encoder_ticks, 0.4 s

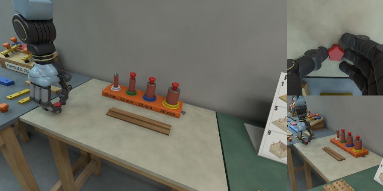R joints 28 38 31 136 -71 21 -94, 508 -12 31, 4 -3 -100, -94 33 -5, 26, tips 0 -24 175, 30 19 177, 0 25 178, -30 20 177. Torso joints 571. Camera 49 -370 384, 87 2 -49, 9 -99 12
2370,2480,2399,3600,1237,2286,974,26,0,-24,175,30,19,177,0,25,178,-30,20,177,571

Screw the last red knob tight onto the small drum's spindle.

2402,2469,2433,3596,1281,2306,919,11,0,-19,174,30,19,177,0,16,176,-30,19,177,571
